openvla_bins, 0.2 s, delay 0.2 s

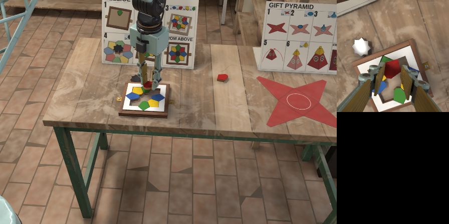R -75 -125 1311, -4 71 70, 84 40 -36, 40. Base. Camera 909, 3 -71 -70

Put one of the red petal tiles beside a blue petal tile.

132 131 130 129 125 125 45 128 128 128
